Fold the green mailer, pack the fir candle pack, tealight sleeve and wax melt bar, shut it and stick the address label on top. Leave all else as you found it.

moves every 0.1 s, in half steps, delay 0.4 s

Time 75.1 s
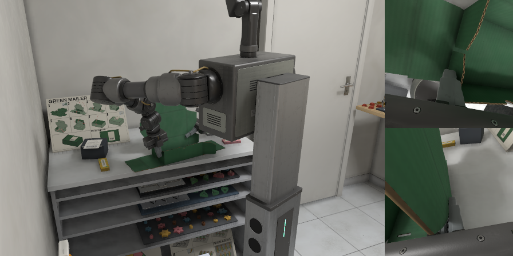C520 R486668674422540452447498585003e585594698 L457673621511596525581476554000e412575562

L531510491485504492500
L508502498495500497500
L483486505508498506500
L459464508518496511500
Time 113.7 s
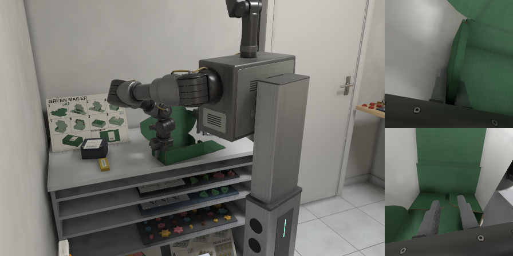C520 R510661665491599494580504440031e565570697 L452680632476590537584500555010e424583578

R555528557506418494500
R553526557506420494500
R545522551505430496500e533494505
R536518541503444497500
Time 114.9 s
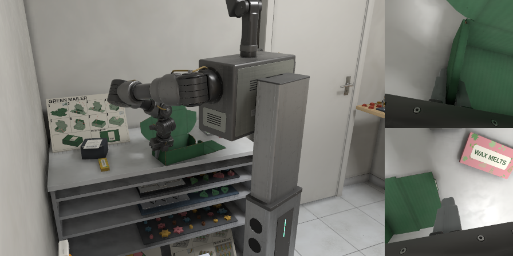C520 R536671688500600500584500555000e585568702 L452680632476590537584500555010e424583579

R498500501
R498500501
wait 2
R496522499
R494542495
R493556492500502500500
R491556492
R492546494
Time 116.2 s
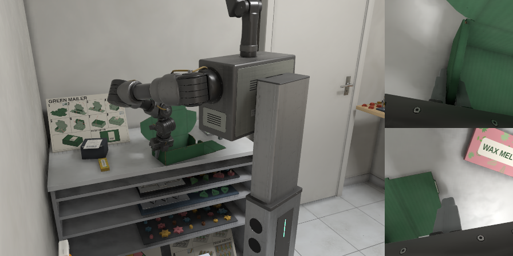C520 R536679686500600500584500554000e583574701 L452680632476590537584500555010e424583579

R486474494
R481458491
R477452486497498505500e494464502
R469454482488500516500e527472506
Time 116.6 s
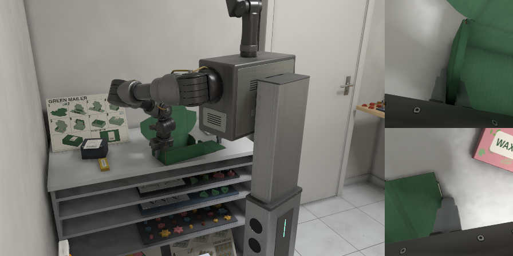C520 R534683685500600500584500554000e580577701 L452680632476590537584500555010e424583579

R464460478480500531500
R456470472472500544500
R451480469470498551500
R451504469471500550500
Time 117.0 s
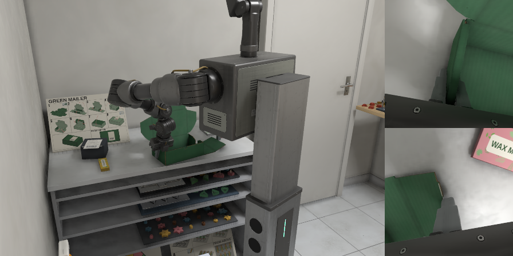C520 R533676684500600501584499554000e579572701 L452680632476590537584500555010e424583579

R458524477478502544500
R471548486486504529500
R479560492494502516500
R481552491
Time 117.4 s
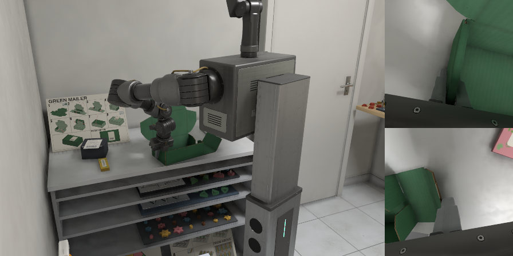C520 R526670679476596486581528552000e594573702 L452680632476590537584500555010e424583578

R480534489499500502500
R483516491
R485508492
hold
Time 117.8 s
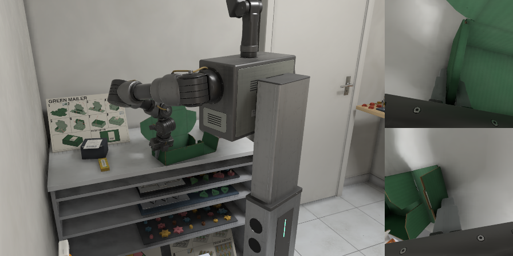C520 R521677676457587477573549547000e602583701 L452680632476590536584500555010e424583579

hold
R483486493504504507500e504494501 L499524502
R481468491510510514517
R476454489515514521500
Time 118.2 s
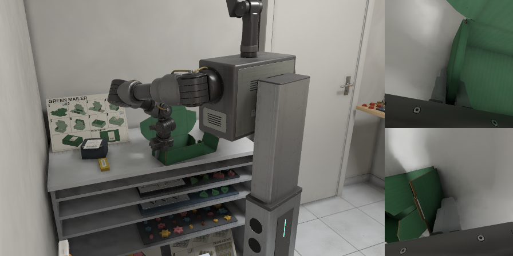C520 R520681675456587477573550547000e601586700 L452680632476590536584500555010e424583579

R474452485518516524534
R471458482516516524500
R469468480515514521517
R461476476514514519500
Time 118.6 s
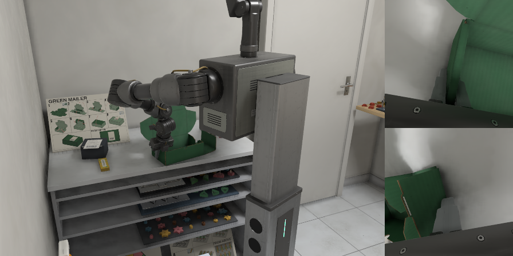C520 R518677675450585483572551546005e603585700 L452680632476590536584500555010e424583579

R453478470515514514500
R453482468512510505500
R451484469509504495500e419492510
R448488466509498487500
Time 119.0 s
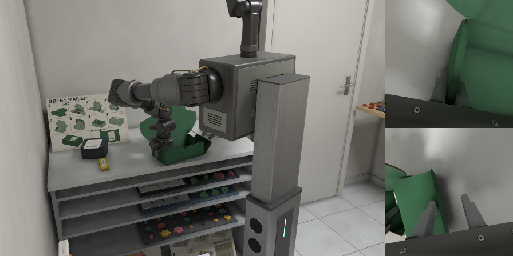C520 R514669672437578499569557545044e609587699 L452680632476590536583500555010e424583579

R446490466511498480500
R453496470517500472500 L499524502
R462506478522500464500
R471516488530500453500
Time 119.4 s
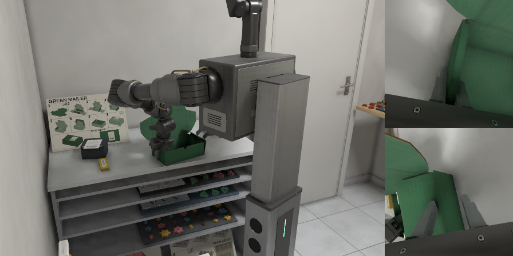C520 R506664666434575509570556545044e601590699 L452680632476590536583500555010e424583579

R482518497532500448500
R485520500534500452500e320454410
R490524503528500460494e363466412
R497534505517502474500e419496441
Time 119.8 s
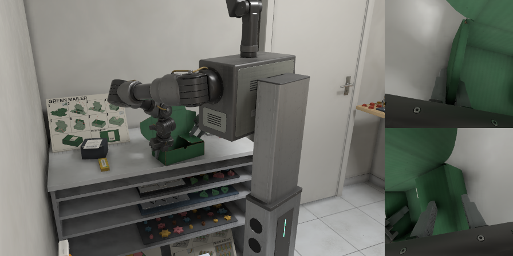C520 R498664661449584517578537550044e572581698 L452680632476590536584500555010e424583579

R497548505507502489493e469526474
R499564504
R497566505
R497546505
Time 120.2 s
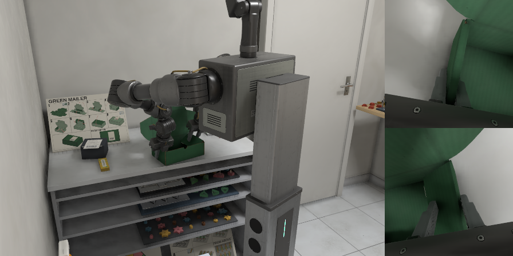C520 R496668660475591534584503555039e539572684 L452680632476590536583500555010e424583579

R497522505500500500486
R502508506
R502506506501500502490
R504502507501500502490
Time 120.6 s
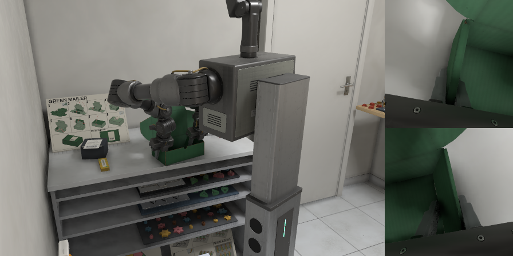C520 R497678661477591536584500554035e535579680 L452680632476590536583500555010e424583579

R505502509502500501490
R502510508505500503491
R500518506509500503500
R499528504512500507500
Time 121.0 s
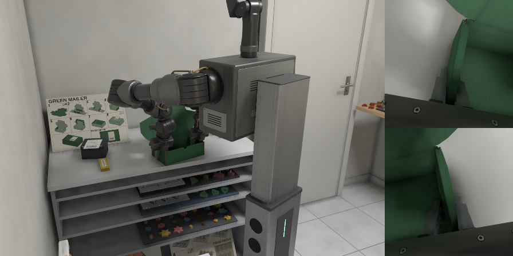C520 R498678661477591535584500554022e537580681 L452680632476590536583500555010e424583579

R497536505512500507500
R497536503511498507497
hold
hold
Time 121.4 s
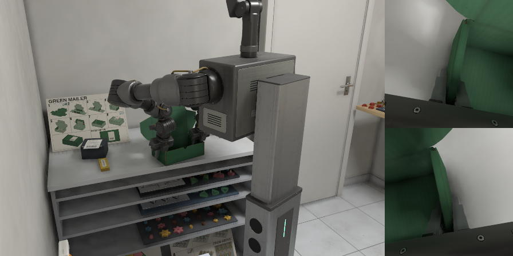C520 R499679662476589538584500554012e537580682 L452680632475590537583500555010e424583579

R497530505507500504500
R497524505502500499500
R497516505495500497500
R495512506495500497500
hold
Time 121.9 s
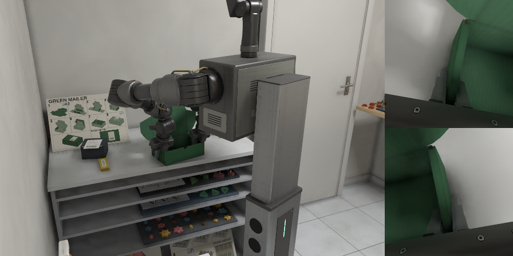C520 R499679662475589539584500554011e537581681 L452680632475590536583500555010e424583579

hold
hold
R492498509
R490490507503500503517
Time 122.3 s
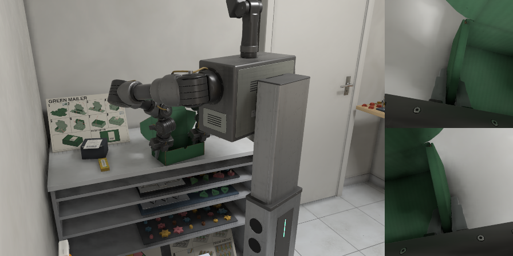C520 R500680661478591534584500554010e539581682 L452680632475590536583500555010e424583579

R482490501
R475496495502500501524
R479504494
R490508501
R497508503
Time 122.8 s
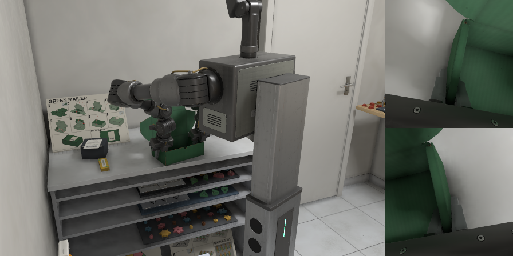C520 R500679662478591534584500554010e538580682 L452680632475590536583500556010e424583579

R499508504501502502490
R502504506500500500490
R507502508502500499490
R510498512e502488506
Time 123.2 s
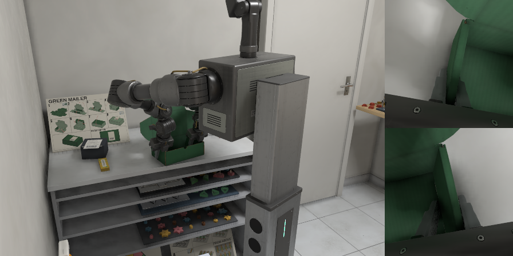C520 R497679661477591535584500554034e536580681 L452680632475590536583500556010e424583579

R507498510502500501490
R505508511505500503490
R500520506508500506492
R499528504511500507495
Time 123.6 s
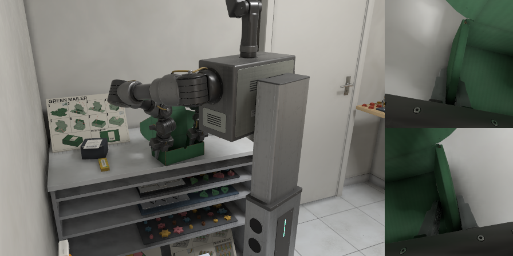C520 R498679661478591535584500554025e537580681 L452680632475590536583501556010e424583579

R496536501512500507497
R496538501510500505500
hold
R498534501508500506508
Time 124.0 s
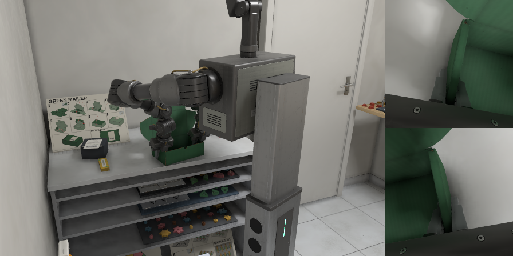C520 R499679662477590537584500554010e537580682 L452680632476590537583500555010e424583579

hold
hold
hold
R497526503508500506500
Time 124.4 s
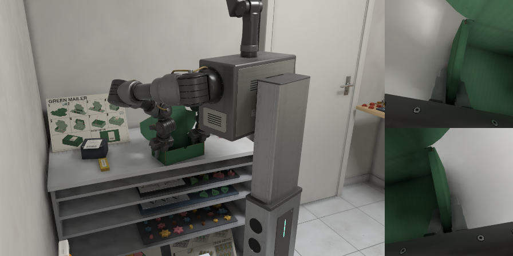C520 R499679663476589539584500554009e537581681 L452680632475590536583500555010e424583579

R497522503503500503500
R497516503500500500500
R495512504498500499500
R495510504
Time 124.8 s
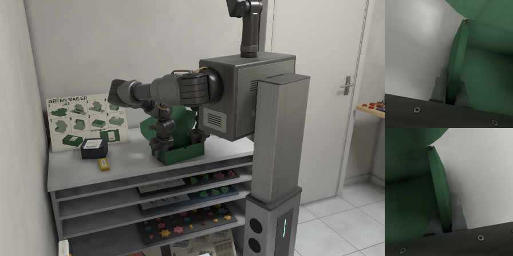C520 R499680662476590538584500554010e537581681 L452680632475590537583500555010e424583579

hold
hold
L499518502
R494508506502498501500 L499514504510500505500
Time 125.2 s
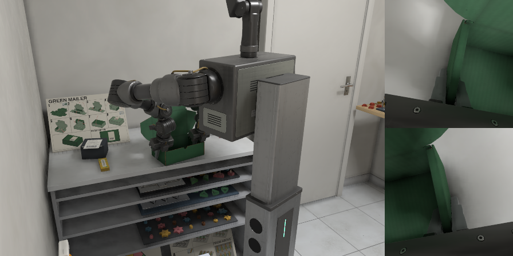C520 R500680662478591535584500554010e538580682 L452680632476590536583500555010e424583579

R487508519502492501500 L500512506511494507500
R481508533501486502500 L503512510511486507500
R478508544501482502500 L506512513510482505500
R480508546501482502500 L508512514510482505500
R487508533
R493508519 L505512511508496506500
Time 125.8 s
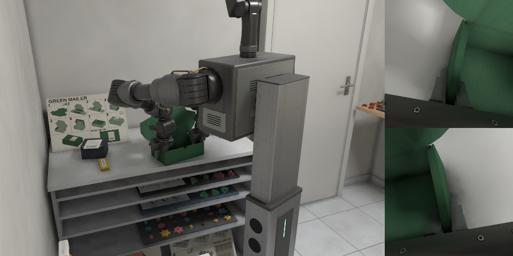C520 R498680663477591534582500557010e539580682 L452679632474590536582501558010e424583579

R497508509502502501500
hold
hold
R496504507502502501515 L502510506508502506514
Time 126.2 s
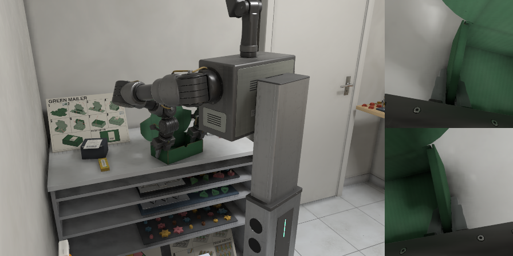C520 R496680669473591531576500565009e545578687 L453679633470589534575500566010e428585582

R496494507 L502500506
R495464506 L502468506
R499432502e497442505 L501432502506500505500e500450513
R503400503501500502500e502416508 L499398496e497420511
